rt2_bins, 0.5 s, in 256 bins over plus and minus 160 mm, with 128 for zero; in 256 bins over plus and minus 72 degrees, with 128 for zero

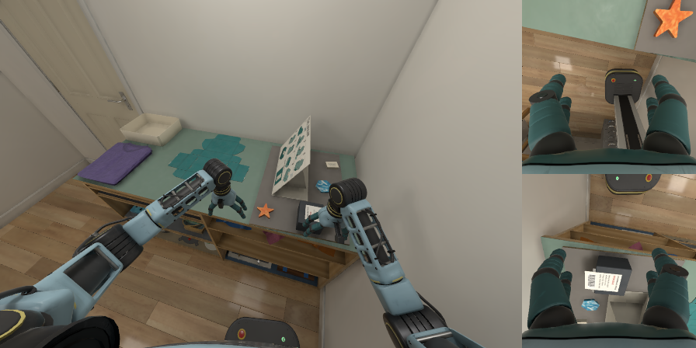R 426 -189 199, 0 0 -100, 0 100 0, 112, tips 19 -66 131, 19 66 131, -19 66 131, -19 -66 131. L 488 174 175, 0 0 -100, 0 -100 0, 112, tips 19 66 131, 19 -66 131, -19 -66 131, -19 66 131. Base. Camera 134 8 780, 68 6 -73, 9 -100 0

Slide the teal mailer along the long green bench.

0 156 161 141 128 119 128 50 128 139 128 128 117 128 128 117 128 128 139 128 119 131 149 118 127 88 49 128 117 128 128 139 128 128 139 128 128 117 128 128 128 128
